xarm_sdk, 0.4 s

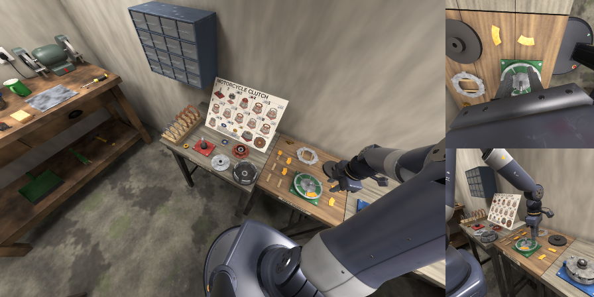R 458 -78 101, 0 1 -100, -94 -34 0, 33. Base. Camera 2 192 715, 49 31 -81, 53 -85 0
arm.set_servo_cartesian([458.4, -77.9, 101.4, -179.8, 0.4, -70.1])
arm.set_gripper_position(258)
base.move(0.0, 0.0, 0.0)

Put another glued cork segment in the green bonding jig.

arm.set_servo_cartesian([520.0, -136.0, 58.4, -180.0, 0.4, -83.8])
base.move(-0.1, -0.2, 0.0)
